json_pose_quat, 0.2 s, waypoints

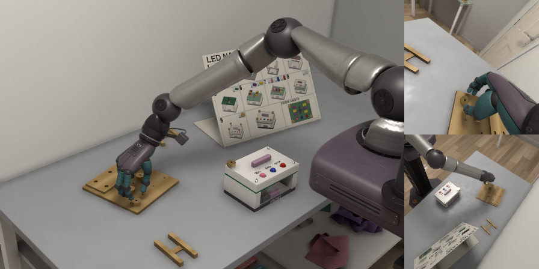R 592 263 53, -1 0 -100, 6 100 0, 29, tips 15 25 125, 23 68 126, 6 69 125, -10 40 66, -21 39 59. Base. Camera -357 961 891, 62 -61 -49, -69 -73 3
{"arm": {"position": [0.592, 0.263, 0.053], "rotation": [0.005, -0.030, -1.000, 0.002], "gripper": 0.029, "thumb": [0.015, 0.025, 0.125], "index": [0.023, 0.068, 0.126], "middle": [0.006, 0.069, 0.125], "ring": [-0.010, 0.040, 0.066], "little": [-0.021, 0.039, 0.059]}, "base": [0.000, 0.000, 0.000]}

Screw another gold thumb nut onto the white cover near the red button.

{"arm": {"position": [0.591, 0.263, 0.046], "rotation": [0.004, -0.023, -1.000, 0.002], "middle": [0.006, 0.068, 0.125]}}
